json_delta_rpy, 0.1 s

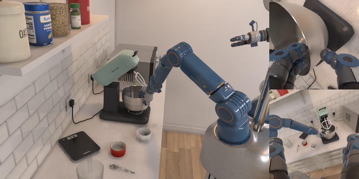R 276 -154 1533, 70 66 -28, 55 -75 -37, 115, tips 0 -72 116, 15 70 117, -15 70 117. L 639 166 1098, 59 -11 -80, -78 15 -61, 22, tips 0 23 116, 15 -21 117, -15 -22 117. Camera -431 1076 1835, 71 -55 -43, -59 -80 5

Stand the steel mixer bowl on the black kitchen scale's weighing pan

{"left": {"position": {"x": 0.5, "y": 0.1, "z": -5.1}, "grip": 0.15, "thumb": {"thumb_x": 0.0, "thumb_y": -2.8, "thumb_z": -1.4}, "index": {"index_x": 0.0, "index_y": 1.3, "index_z": -1.3}, "middle": {"middle_x": 0.0, "middle_y": 1.5, "middle_z": -0.8}}}
